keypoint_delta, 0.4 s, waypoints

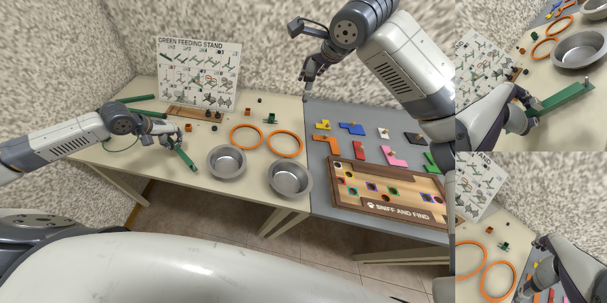R 237 274 451, 0 100 0, 22 0 98, 96, tips 15 -12 123, 21 106 124, 4 106 125, -13 107 122, -28 104 102. L -209 484 390, 1 100 0, -71 1 -71, 14, tips 15 -31 124, 25 -59 126, 7 -60 125, -10 -42 56, -22 -42 51. Base. Head 12 53. Camera 1392, 0 80 59, 100 0 0

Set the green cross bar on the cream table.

R500500499 L472509505524499513495498500t503474490i497514495m498511495r500500500l500500500
